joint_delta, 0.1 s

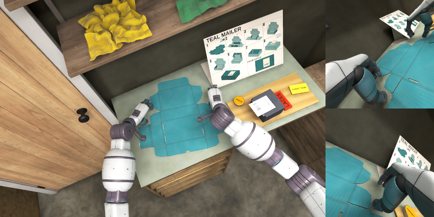R joints 57 16 -35 93 -10 -78 51, 866 -115 31, 30 -9 -95, 91 -29 31, 53, tips 21 23 153, 30 96 155, 6 96 154. L joints 67 37 -39 75 72 -46 -26, 910 239 32, 24 -18 -95, -75 58 -30, 54, tips 21 -21 153, 30 -95 154, 6 -96 154. Torso joints 486. Base. Camera 335 148 1200, 44 0 -90, -29 -95 -15

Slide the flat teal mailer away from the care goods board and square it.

R500499498496496504502504t500496501i500501500m500500500 L499498500498500503498501t500501501i500500500m500500500 B500500500
